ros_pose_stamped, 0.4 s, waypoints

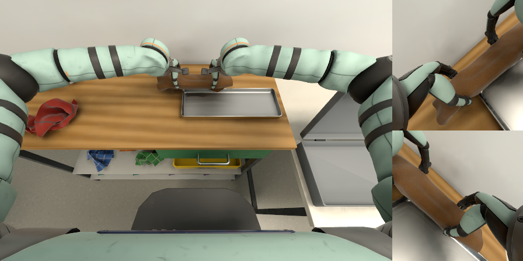R 581 -67 921, 2 14 -99, 100 6 3, 53, tips 13 7 105, 18 73 105, 3 73 105. L 581 67 921, 2 -14 -99, -100 4 -3, 52, tips 13 -7 105, 18 -72 105, 4 -72 105. Base. Head 0 55. Camera 128 -4 1355, 47 0 -88, 0 -100 0
right_pose: {position: {x: 0.5811, y: -0.0670, z: 0.9206}, orientation: {x: -0.682, y: -0.728, z: -0.058, w: 0.042}}
right_gripper: {position: 0.0532}
right_thumb: {thumb_x: 0.0127, thumb_y: 0.0073, thumb_z: 0.1047}
right_index: {index_x: 0.0178, index_y: 0.0732, index_z: 0.1053}
right_middle: {middle_x: 0.0032, middle_y: 0.0730, middle_z: 0.1053}
left_pose: {position: {x: 0.5814, y: 0.0673, z: 0.9206}, orientation: {x: 0.690, y: -0.720, z: 0.057, w: 0.041}}
left_gripper: {position: 0.0521}
left_thumb: {thumb_x: 0.0131, thumb_y: -0.0071, thumb_z: 0.1046}
left_index: {index_x: 0.0180, index_y: -0.0718, index_z: 0.1055}
left_middle: {middle_x: 0.0039, middle_y: -0.0716, middle_z: 0.1051}
base: {forward: 0.0000, left: 0.0000, turn_left: 0.000}
head: {pan: -0.002, tilt: 0.960}

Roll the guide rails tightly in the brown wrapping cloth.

right_pose: {position: {x: 0.5806, y: -0.0669, z: 0.9224}, orientation: {x: -0.682, y: -0.728, z: -0.059, w: 0.041}}
right_gripper: {position: 0.0386}
right_thumb: {thumb_x: 0.0155, thumb_y: 0.0477, thumb_z: 0.0927}
right_index: {index_x: 0.0171, index_y: 0.0445, index_z: 0.1001}
right_middle: {middle_x: 0.0037, middle_y: 0.0572, middle_z: 0.1021}
left_pose: {position: {x: 0.5809, y: 0.0677, z: 0.9226}, orientation: {x: 0.690, y: -0.720, z: 0.057, w: 0.043}}
left_gripper: {position: 0.0370}
left_thumb: {thumb_x: 0.0159, thumb_y: -0.0472, thumb_z: 0.0927}
left_index: {index_x: 0.0173, index_y: -0.0444, index_z: 0.0996}
left_middle: {middle_x: 0.0038, middle_y: -0.0557, middle_z: 0.1019}
base: {forward: -0.0001, left: 0.1111, turn_left: 0.001}
head: {pan: -0.004, tilt: 0.960}
